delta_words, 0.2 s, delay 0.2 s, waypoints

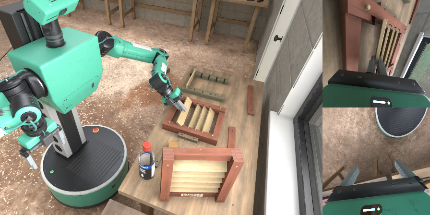R -374 654 467, 0 100 0, 48 0 88, 110. L 146 802 868, 68 70 -22, 65 -71 -26, 8. Base. Camera 859, 2 67 74, 100 -4 0

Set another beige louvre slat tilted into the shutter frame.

R right 0 L right 19 down 19 near 5 tipnear 2 cw 2 tipleft 1 close 8 B500500499
